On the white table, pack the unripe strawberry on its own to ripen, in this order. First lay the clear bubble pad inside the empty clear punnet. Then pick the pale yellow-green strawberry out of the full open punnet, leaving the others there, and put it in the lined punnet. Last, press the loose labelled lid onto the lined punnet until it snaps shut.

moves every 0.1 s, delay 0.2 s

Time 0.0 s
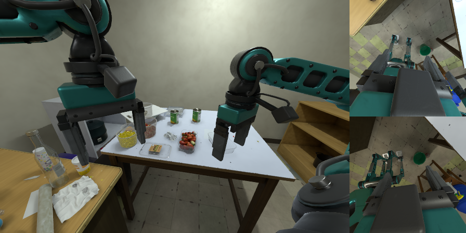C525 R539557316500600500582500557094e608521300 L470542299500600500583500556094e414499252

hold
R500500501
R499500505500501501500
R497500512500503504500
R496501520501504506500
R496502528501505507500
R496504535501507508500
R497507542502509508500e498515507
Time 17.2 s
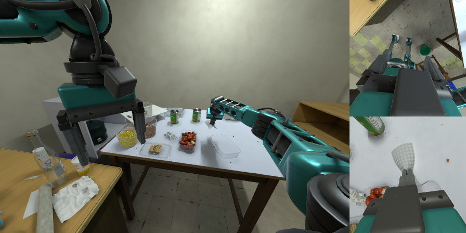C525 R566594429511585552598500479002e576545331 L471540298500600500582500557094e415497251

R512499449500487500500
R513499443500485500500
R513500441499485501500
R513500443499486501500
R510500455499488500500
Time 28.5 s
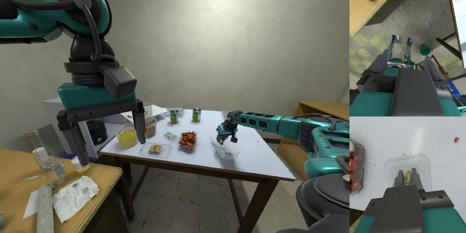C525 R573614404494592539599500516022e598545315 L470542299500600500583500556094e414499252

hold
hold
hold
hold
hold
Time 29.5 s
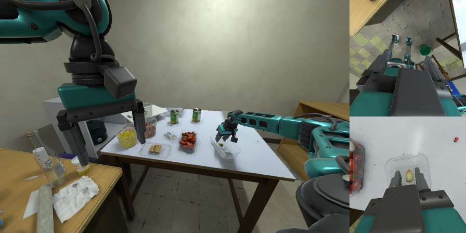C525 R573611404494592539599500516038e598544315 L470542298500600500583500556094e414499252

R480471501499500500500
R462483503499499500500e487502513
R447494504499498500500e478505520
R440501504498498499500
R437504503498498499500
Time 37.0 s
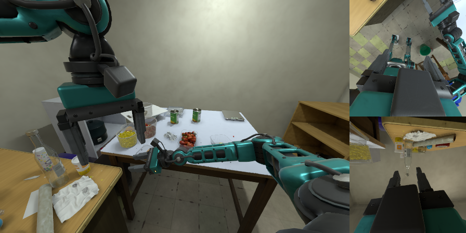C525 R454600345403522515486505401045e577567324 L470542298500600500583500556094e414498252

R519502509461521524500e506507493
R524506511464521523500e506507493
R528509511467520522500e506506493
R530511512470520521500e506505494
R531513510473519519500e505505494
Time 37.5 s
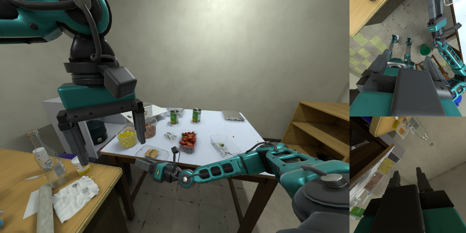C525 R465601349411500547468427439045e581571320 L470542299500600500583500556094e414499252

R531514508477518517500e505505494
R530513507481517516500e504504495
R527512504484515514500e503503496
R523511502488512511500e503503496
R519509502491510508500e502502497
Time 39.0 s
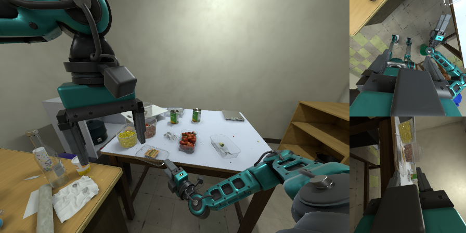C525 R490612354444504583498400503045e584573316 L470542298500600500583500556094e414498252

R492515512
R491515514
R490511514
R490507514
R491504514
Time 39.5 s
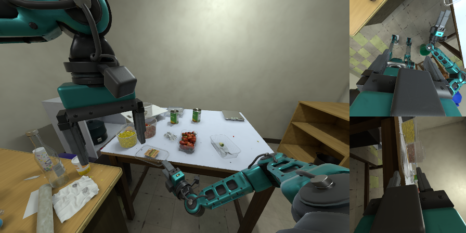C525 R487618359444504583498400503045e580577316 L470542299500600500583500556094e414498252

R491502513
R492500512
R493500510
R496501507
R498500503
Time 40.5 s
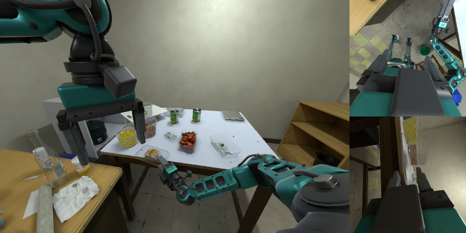C525 R480620368444504583498400503045e574579318 L470542299500600500583500556094e414498252

R500500500500500500494
hold
R500500500500500500494
hold
R500500500500500500494
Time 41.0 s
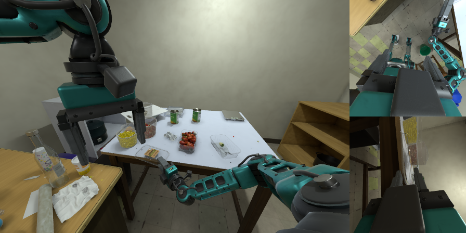C525 R480620368444504583498400503029e574579318 L470542299500600500583500556094e414498252

hold
R500500500500500500494
hold
R500501500500500500494
hold
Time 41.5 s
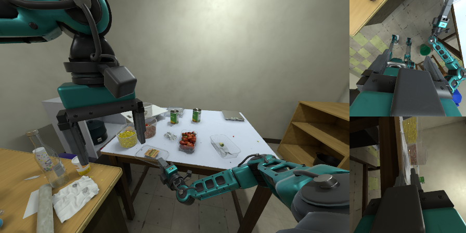C525 R480620368444503583498400503017e573579318 L470542299500600500583500556094e414498252

R500502500499500499494
R500502500499500499500
hold
hold
R500501500
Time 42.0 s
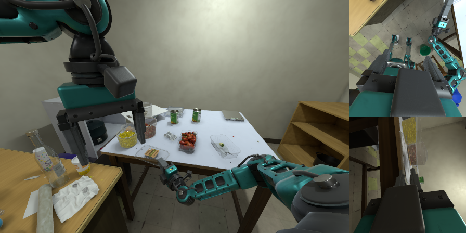C525 R480620368444502583499400502017e573580318 L470542299500600500583500556094e414498252

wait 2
R500498500
R500493500e502493504
R500482500e505489505
R500471500e509486505
R500463501500500500504e511484505
R500460501e510483505
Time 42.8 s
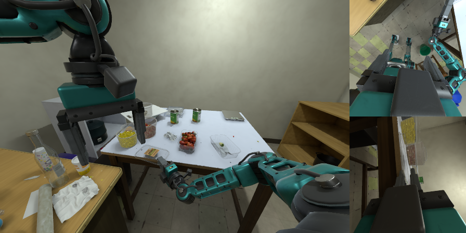C525 R480616368444504583498400503016e575577319 L470542299500600500583500556094e414498252

R500468500e508486504
R500478500e505491502
R500489500e502496501
hold
hold
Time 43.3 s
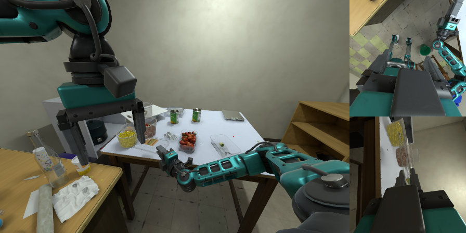C525 R480599368444504583498400503016e579569321 L470542299500600500583500556094e414498252

R500500501
R502500501500501500500
R510499501500503500500
R520499502500506500500
R537499505500512500500
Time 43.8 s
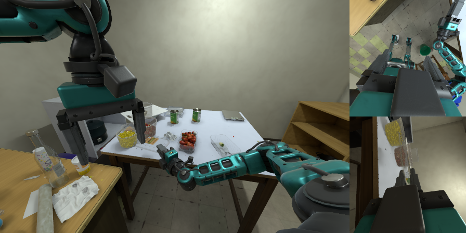C525 R481598368445504584498400503016e580569321 L470542299500600500583500556094e414498252

R552499507500517500500
R560498507499519500500
R564497507499521500500
R565498507499521499500e518481493
R565498507499521499500
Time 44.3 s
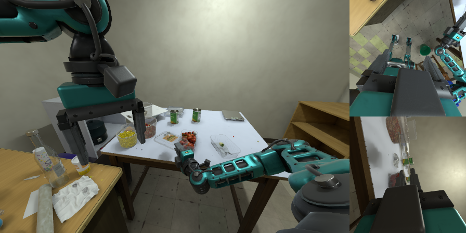C525 R507597371470505595499400505016e589564317 L470542299500600500583500556094e414498252

R565498507499521500500
R566498506500522500500
R565497505500522499500
R564498505499521499500
R559501504499519500500
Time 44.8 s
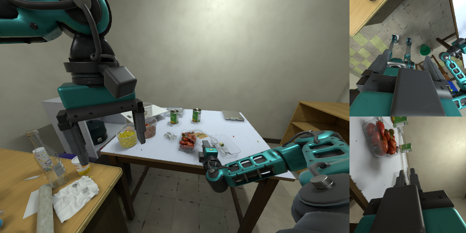C525 R543596374510507599500400507016e599554312 L470542299500600500583500556094e414499252

R550503503499516500500
R533506502499511500500
R518507501500506500500
R507506500
R501504500500501500500
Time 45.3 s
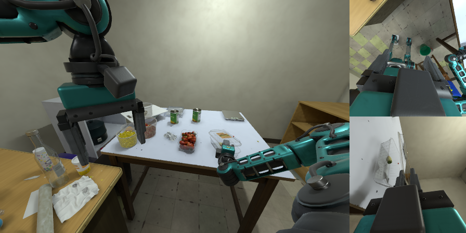C525 R569597376537508592501400508016e603546309 L470542299500600500583500556094e414499252

hold
hold
hold
R500503498
R500507497501500500500
R500511496502500499500
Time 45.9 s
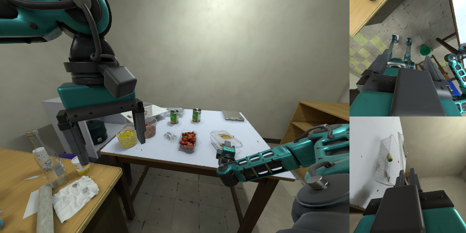C525 R570599376539508592502400508016e603547309 L470542299500600500583500556094e414498252

R499512496502500499500
R499509498
R500505500
hold
R500501500
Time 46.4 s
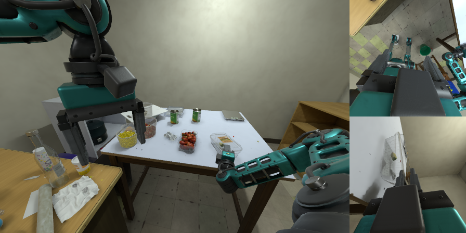C525 R570603374539505592501400506016e602551310 L470542299500600500583500556094e414498252

hold
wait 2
R501500501500500500510
R501499501500500500508
R500497500
hold
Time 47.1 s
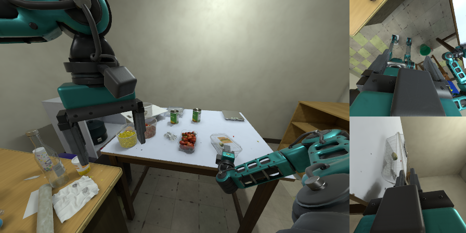C525 R570604375539506592501400506018e601552310 L470542299500600500583500556094e414499252

R500499500500500500505
R500500501497500502500
R500500500494500503500
R500499499491500504500
R499499498489500506500
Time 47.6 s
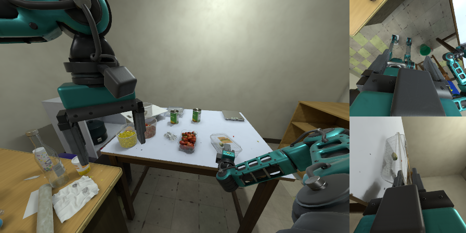C525 R570603375539509592503400509029e602550310 L470542298500600500583500556094e414498252

R497499494492500505500
R496500491496500502500
R497500491
R497500493
R498503496
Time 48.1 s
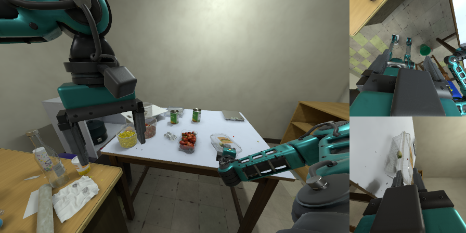C525 R569603372538524589510403522029e604545308 L470542299500600500583500556094e414499252

R499505499
R500507500
R500508500
R500507500499500500500
R501505501
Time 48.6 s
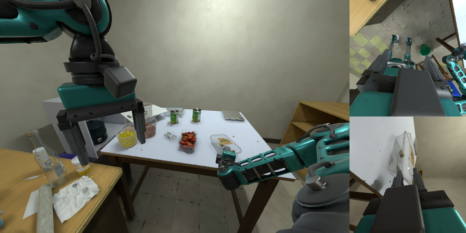C525 R568606370538524589509403522029e603547309 L470542298500600500583500556094e414499252

R501502502498500501500
R501501502496500502506
R501500503495500502500
R502499504494500502500
R502499504491500504500
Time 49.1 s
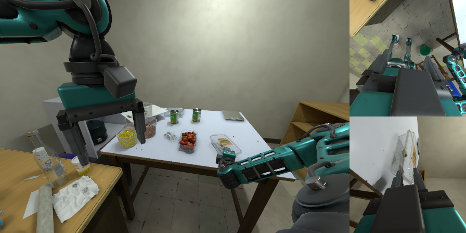C525 R569607371537529588511404527035e604546309 L470542298500600500583500556094e414499252

R501499503487500506500
R501499502486500506500
R501500502485500506500
R501501502485500506500
R501500502487500506500
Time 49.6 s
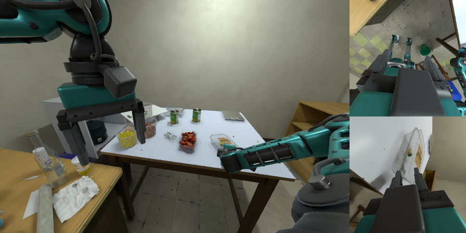C525 R569607373533553578521415549035e607536306 L470542299500600500583500556094e414499252

R500501501490500505500
R500501501492499503500
hold
hold
hold
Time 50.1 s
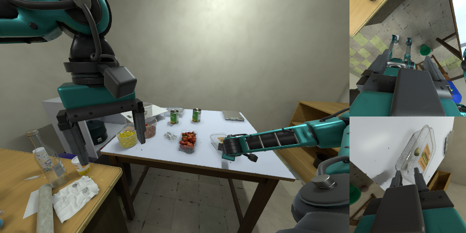C525 R570607374528568568526427563035e608532304 L470542299500600500583500556094e414498252

R500500500497501501500
R500501500494501502500
R500501501493500504500
R500500501492499504500
R500500501492500503500
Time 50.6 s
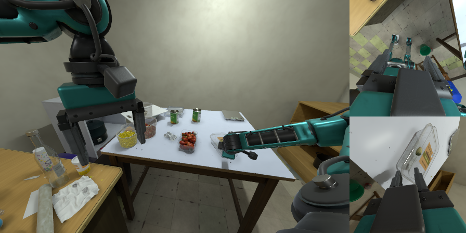C525 R570608374526574562529433568035e608531303 L470542299500600500583500556094e414499252

R501501501494500502500
hold
hold
hold
R499498498
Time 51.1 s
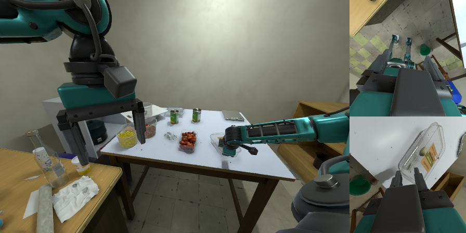C525 R570608374523580556531440574035e608531303 L470542298500600500583500556094e414498252

R499495496
R499486496
R499479499499500501465e505495492
R502479509498500501500
R506484520497500501500
R509494531496500501500
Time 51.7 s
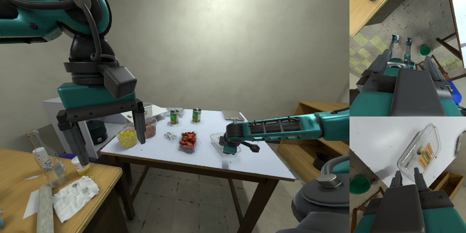C525 R569601373523580555531440574031e610529300 L470542298500600500583500556094e414498252

R511501538495500502500
R511505537495500502500
R509506532496500502500
R506506521497500501500
R503505511
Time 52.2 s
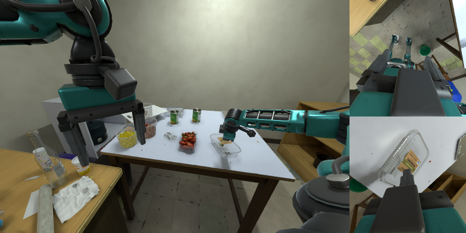C525 R574600389521585548533447578000e607535306 L470542299500600500583500556094e414499252

R501502505500500500500
hold
hold
hold
R500502500
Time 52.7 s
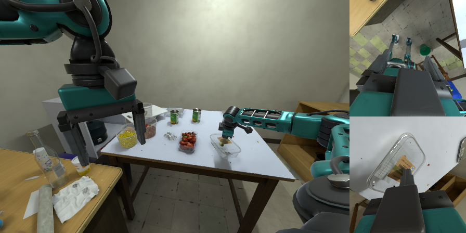C525 R576602396519587546533450580000e604539310 L470542299500600500583500556094e414499252

R500504501
R500507502
R500508502
R500508502
R500508501
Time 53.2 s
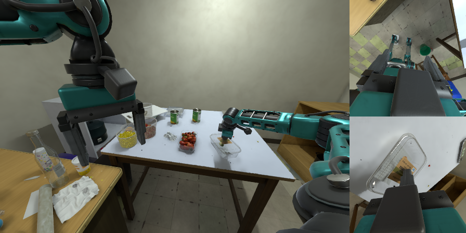C525 R576604397519587546533450580000e603541310 L470542299500600500583500556094e414499252

R500507500
R500508500
R500509500
R500509500
hold
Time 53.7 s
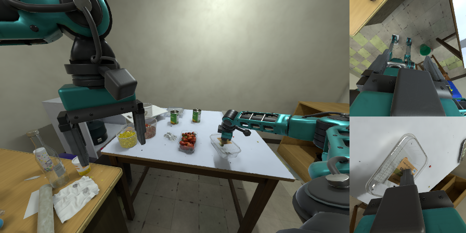C524 R576604398519586547533449580000e603539311 L471541298500600500582500557094e415497252

hold
R500504500
R500498499
R499487498
R498474496500500500540
R496466489500500500540
R492464482500500500540
